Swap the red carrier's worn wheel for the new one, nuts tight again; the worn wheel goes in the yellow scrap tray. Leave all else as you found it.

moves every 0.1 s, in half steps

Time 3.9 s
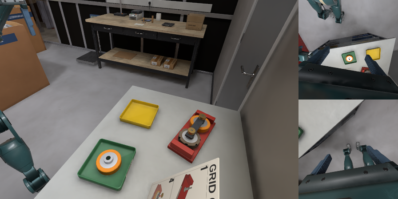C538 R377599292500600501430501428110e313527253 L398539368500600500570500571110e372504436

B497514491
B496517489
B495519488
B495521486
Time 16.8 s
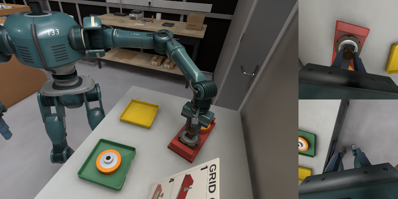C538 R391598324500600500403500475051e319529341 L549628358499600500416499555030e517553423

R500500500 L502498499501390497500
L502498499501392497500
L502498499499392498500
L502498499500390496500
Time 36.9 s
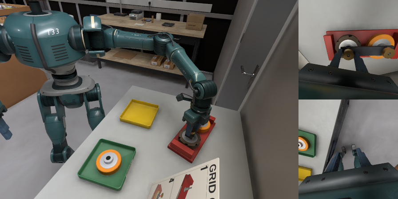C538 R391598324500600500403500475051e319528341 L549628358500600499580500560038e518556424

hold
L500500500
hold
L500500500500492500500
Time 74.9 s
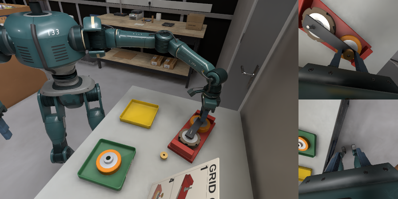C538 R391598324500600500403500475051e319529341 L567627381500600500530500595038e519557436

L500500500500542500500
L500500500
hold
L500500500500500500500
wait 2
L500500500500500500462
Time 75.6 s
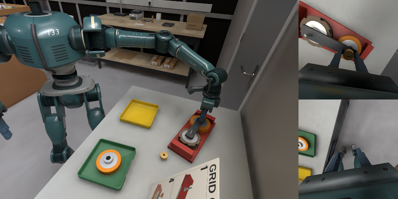C538 R391598324500600500403500475051e319529341 L567627381500600500540500592038e519557436

hold
hold
hold
L499500498500476500500
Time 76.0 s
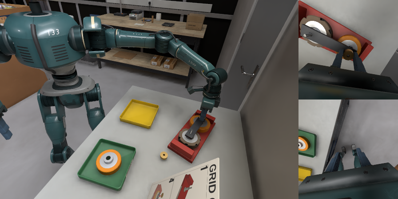C538 R391598324500600500403500475051e319529341 L567627381500600500540500592031e519557436

L500500500500432500500
L500500500500402500500
L500500500499392498500
Re500500500 L499500498501392497500e499492498
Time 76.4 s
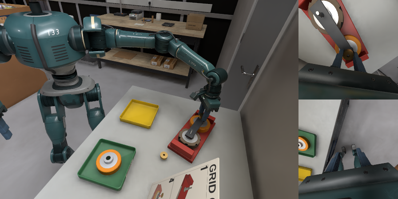C538 R391598324500600500403500475051e319529341 L567627381500600500479500598030e519557437

L499500498502392499500
L499500498500392500500
L500500500499390498500
L500500500501390497500
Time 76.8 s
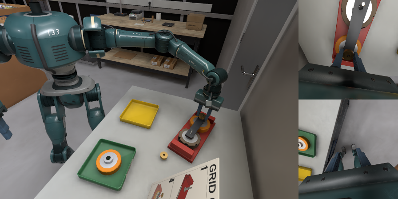C538 R391598324500600500403500475051e319529341 L567627381500600500415500553030e519556436

L499500498501392497500
L499500498499392498500
L499500498499390498500
L500500500501390497500e499494498
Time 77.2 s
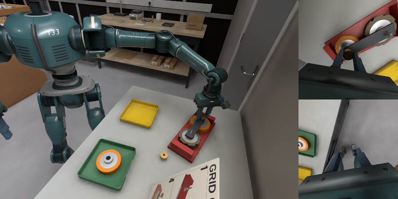C538 R391598324500600500403500475051e319529341 L567627381499600500403499475030e519557436

L500500500501392497500
L500500500501392497500
L500502500501392497500
L500502500501390497500
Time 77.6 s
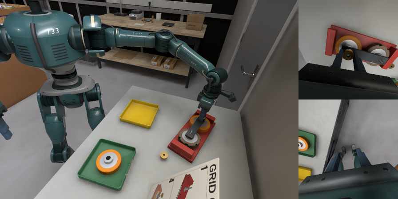C538 R391598324500600500403500475051e319528341 L567627381499600500450499413030e519556436

L500502500502390499500
L500502500502392499500
Re501500502 L500502500502392499500e500494496
L500502500502392499500
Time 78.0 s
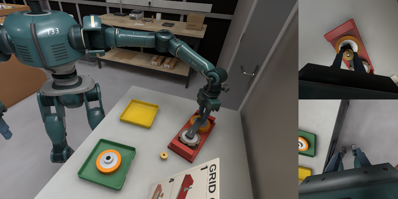C538 R391598324500600500403500475051e319528341 L567627381500600499528500404030e519556436

L500502500502390499500
L500502500502390499500
L500502500502392499500
L500502500502392499500
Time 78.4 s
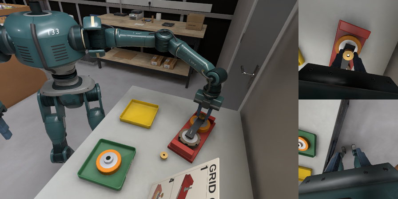C538 R391598324500600500403500475051e319528341 L567627381500600499584500445030e519556436

L500502500502390499500
L500502500502414499500
L500502500502458499500
hold
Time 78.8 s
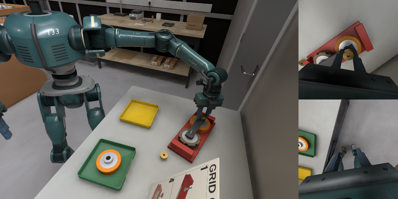C538 R391598324500600500403500475051e319528341 L567627381500600500600500510030e519556436

hold
L500502500500500500510
L500502500500500500508
hold
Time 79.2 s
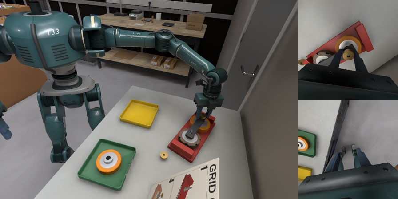C538 R391598324500600500403500475051e319528341 L567627381499600500599501511038e519556436

hold
L500500500502508499500
L500500500500544500500e498494497
L500500500500582500500
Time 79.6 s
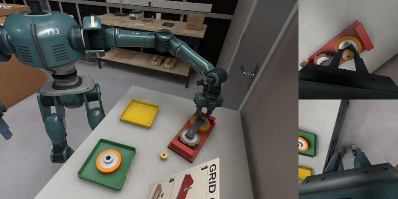C538 R391598324500600500403500475051e319528341 L567627381500600500600500498038e519556436

L502498499500602500500
L500500500500606500500
L500500500501606502500
L500500500501606502500
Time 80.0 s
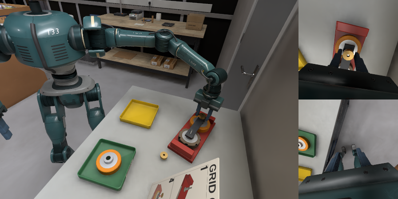C538 R391598324500600500403500475051e319528341 L567627381500600500571500429038e519556436

L500500500500606500500
L500500500500606500500
L500500500501606502500
Re501500502 L500500500501606502500e500496496
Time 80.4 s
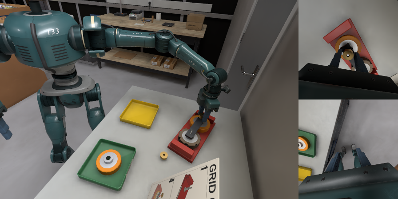C538 R391598324500600500403500475051e319528341 L567627381500600500500500400038e519556436

L500500500498606501500
L500500500498606501500
L501500502501606502500
L500500500501606502500
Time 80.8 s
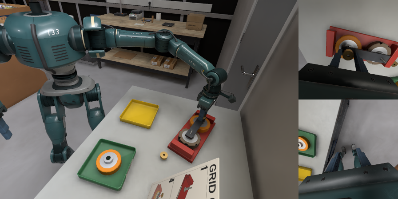C538 R391598324500600500403500475051e319528341 L567627381500600500429500429038e519556436

L499500498500606500500
L500500500500606500500
L500500500501606502500
L500502500501606502500e501496497
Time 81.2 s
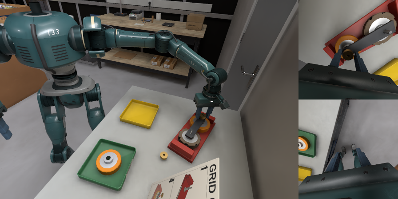C538 R391598324500600500403500475051e319528341 L567627381500600500400500490038e519557436

Re501506497 L502500499498606501500
L500500500498606501500
L500500500501606502500e500500500
L500500500501606502500
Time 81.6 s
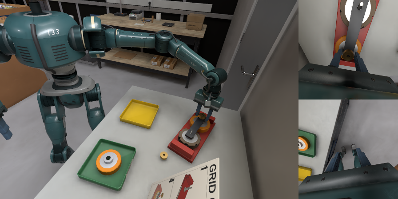C538 R391598324500600500403500475051e319528341 L567627381500600500429500571038e519557436

L500500500501606502500
L500502500500598500500
L500500500500562500500
L500500500500524500500
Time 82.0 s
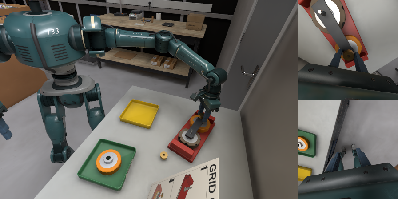C538 R391598324500600500403500475051e319528341 L567627381500600500487500599038e519557436

hold
L500500500
L500500500500498500462
hold
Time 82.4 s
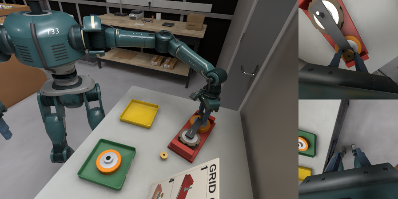C538 R391598324500600500403500475051e319528341 L567627381500600500489500599034e519557436

hold
hold
L500500500500492500500
L500500500500454500500
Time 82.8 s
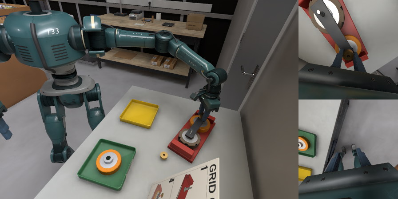C538 R391598324500600500403500475051e319528341 L567627381500600500483500598030e519557436

L500500500500414500500
Re501500502 L500500500499394498500e501494497
L500500500499390498500
L500500500499388498500
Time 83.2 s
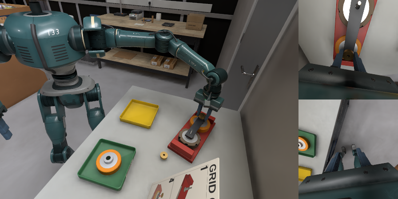C538 R391598324500600500403500475051e319528341 L567627381500600500419500558030e519556436

L500500500499388498500
L500500500501388497500
L500500500501388497500
L500500500501388497500
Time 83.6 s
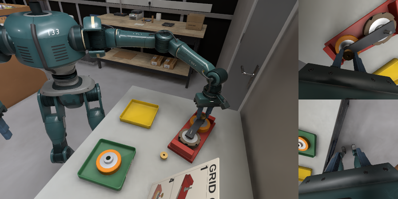C538 R391598324500600500403500475051e319528341 L567627381499600500402499479030e519557436

L500500500501388497500
Re500500500 L500500500501388497500e499492498
L500500500501388497500
L500500500501388497500
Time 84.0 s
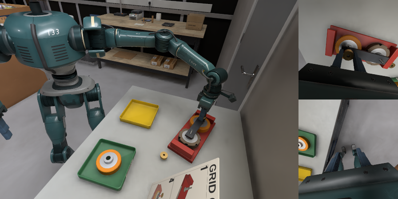C538 R391598324500600500403500475051e319528341 L567627381499600499449499414030e519556436

L500500500502390499500
L500500500502390499500
L500500500502388499500
L500498500502388499500
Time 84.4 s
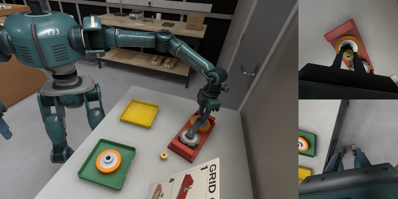C538 R391598324500600500403500475051e319528341 L567627381499600499528499404030e519556436

L500498500502388499500
L500498500502388499500e498494494
L500498500502388499500
L499498498502388499500
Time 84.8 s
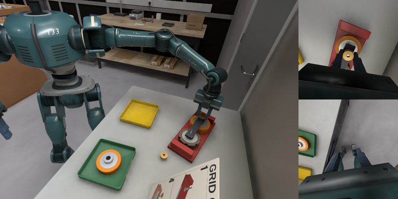C538 R391598324500600500403500475051e319528341 L567627381500600499585500447030e519555436

L499498498502396499500
L500494500502434499500
L500490500
hold
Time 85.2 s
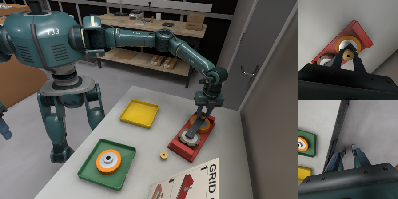C538 R391598324500600500403500475051e319528341 L567626381500600500600500494030e519555436

hold
hold
L500490500
L500480500
L500472500
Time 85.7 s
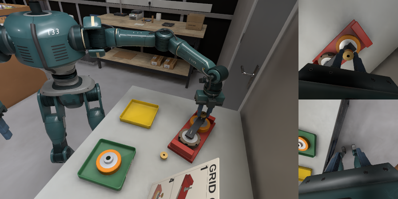C538 R391598324500600500403500475051e319528341 L567624381500600500600500494030e519555437

L496472505
L484476524500508500500
L468482546500516500500
L453494565501524502500
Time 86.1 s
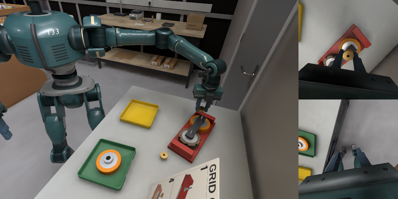C538 R391598324500600500403500475051e319528341 L564619386501600500599499488030e519555446

L445508575501528502500
L448528571499526503500e478534589
L455544559499522503500e478536570
L467556545501516502500
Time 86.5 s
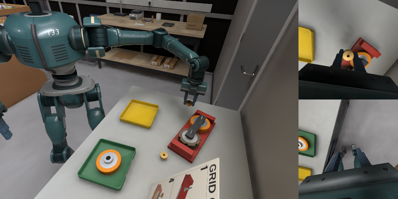C538 R391598324500600500403500475051e319528341 L554622399500600500596500471030e515562465

L478564528500510500500
L487572517500506500500
L495570508500504500500
L499562503
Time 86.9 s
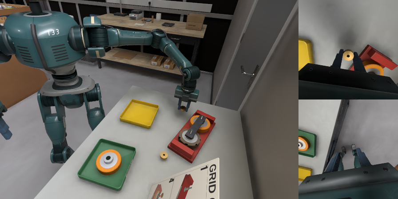C538 R391598324500600500403500475051e319528341 L550638405500600500593500464030e514563467

L501550502
L500534500
L500520500
L500510500
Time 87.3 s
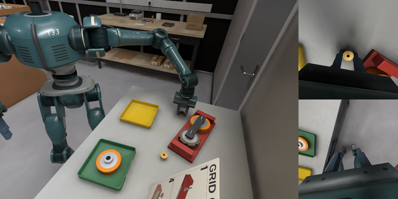C538 R391598324500600500403500475051e319528341 L550646405500600500593500464030e515562464

hold
hold
L500504500500500500516
hold
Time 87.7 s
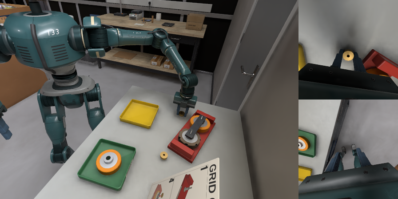C538 R391598324500600500403500475051e319528341 L550647405500600500593500464035e515562464

hold
hold
L500496500
L500480500
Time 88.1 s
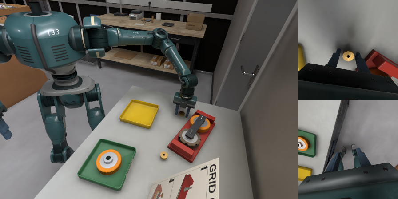C538 R391598324500600500403500475051e319528341 L550647405500600500593500464046e515562464

L499458498
L500432493
L505414485501504502500
L508408464501510502500
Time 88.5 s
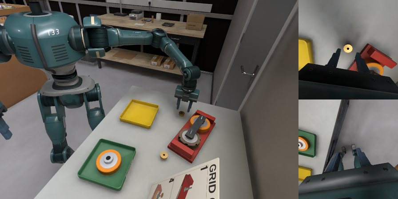C538 R391598324500600500403500475051e319528341 L550633403500600500593500463046e514562467

L514414444500514500500
L518434420500518500500
L523456405500522500500
L525478397502526499500
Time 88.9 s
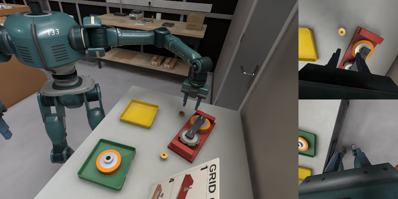C538 R391598324500600500403500475051e319528341 L554619387499600500587500451046e518557453

L525494397502526499500
L518512420500520500500
L513522449499512498500
L508520479499506498500
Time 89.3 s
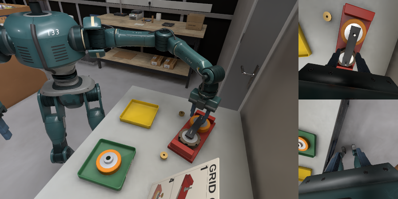C538 R391598324500600500403500475051e319528341 L558621370500600501579501439046e519554433

L503508493
hold
L500500500
hold
hold
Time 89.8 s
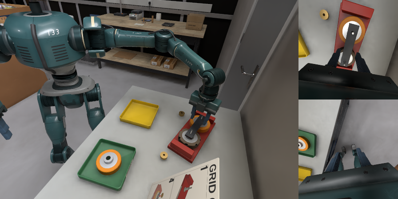C538 R391598324500600500403500475051e319528341 L558622369500600500578500438046e519555432

L501520502
L498540501
L498546501
L500538500
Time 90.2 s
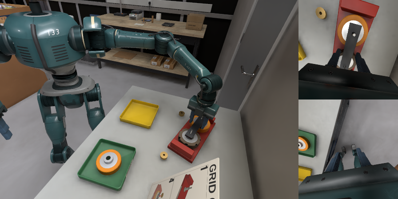C538 R391598324500600500403500475051e319528341 L558629370500600500579500438046e519556431

L500520500
hold
L500500500
hold
L500500500500500500460
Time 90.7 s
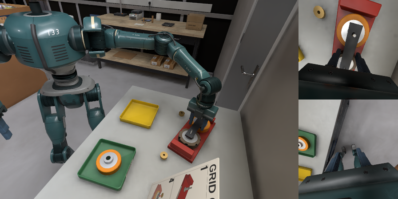C538 R391598324500600500403500475051e319528341 L558631370500600500579500438046e519557430

L500500500500500500460
L500500500500500500460
hold
L500498500
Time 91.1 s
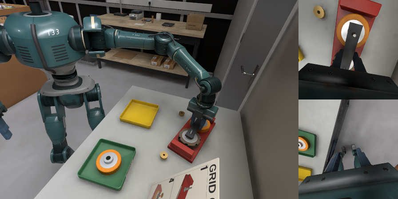C538 R391598324500600500403500475051e319528341 L558631370500600500579500438031e519557430

L500486500
L500470500
L500460500
L494456502
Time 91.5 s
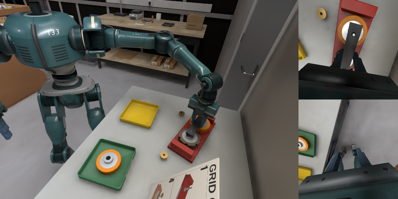C538 R391598324500600500403500475051e319528341 L558626370500600500579500438031e519556432

L470462509
L442470517
L418482523
L404494528500502500500
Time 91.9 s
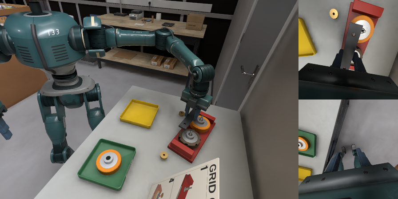C538 R391598324500600500403500475051e319528341 L550619372500600500579500438031e519555442

L404512528
L414526526
L441550518
L469570510
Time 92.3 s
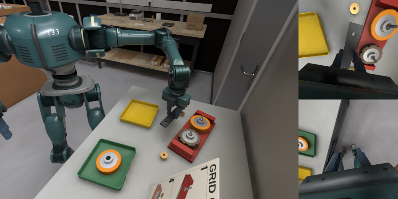C538 R391598324500600500403500475051e319528341 L530624378501600500578499437031e519557451

L488578503
L496578500
L500572500
L501562502e502500477
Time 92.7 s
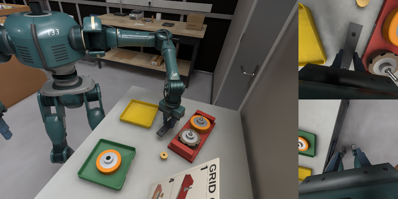C538 R391598324500600500403500475051e319528341 L528639379500600500578500438031e519559448

L502542499e503498482
L500524500e503498489
hold
hold
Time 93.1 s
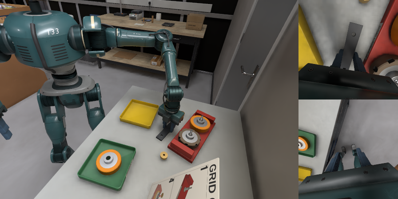C538 R391598324500600500403500475051e319528341 L528647379500600500578500438031e519558445

hold
L500506500500500500519
hold
hold
